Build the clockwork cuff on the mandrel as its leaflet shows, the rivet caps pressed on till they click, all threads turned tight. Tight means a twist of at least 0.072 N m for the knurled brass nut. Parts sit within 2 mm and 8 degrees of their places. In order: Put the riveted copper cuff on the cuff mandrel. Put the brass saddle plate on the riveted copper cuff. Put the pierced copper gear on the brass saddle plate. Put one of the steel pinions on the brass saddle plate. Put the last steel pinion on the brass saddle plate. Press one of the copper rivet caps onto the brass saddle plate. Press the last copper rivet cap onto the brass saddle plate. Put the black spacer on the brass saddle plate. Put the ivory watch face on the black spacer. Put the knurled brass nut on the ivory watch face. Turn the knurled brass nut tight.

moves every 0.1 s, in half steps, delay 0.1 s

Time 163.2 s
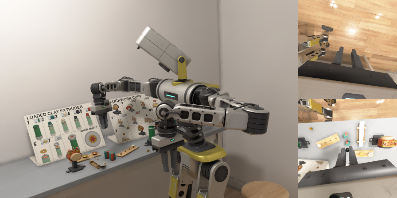C511 R425617643509599492432500426011e454570712 L505617499500600500419500441025e574573486

R500500504 L498500502
hold
hold
hold
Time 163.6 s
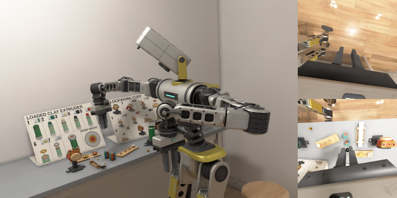C511 R425617643509599491433500426011e453570711 L505617499500600500419500441025e575573486

R487502491500488500500
R475506483500474500500
R469508478500468500500
R467506478500466500500
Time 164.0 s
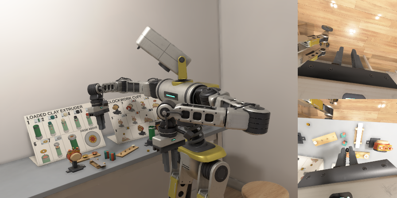C511 R421617640510599493442500418011e450571709 L505617499500600500419500441025e575573486

R467506478500464502500
R467508478500464502500
R465508478500466500500
R465506478500466500500
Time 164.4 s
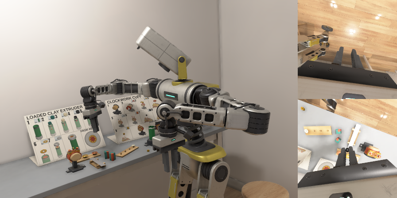C511 R414619635512599496466500406011e443572702 L505617499500600500419500441025e575573486

R467506478500466502500
R467508478500466502500
R465508476500464500500
R465506476500464500500
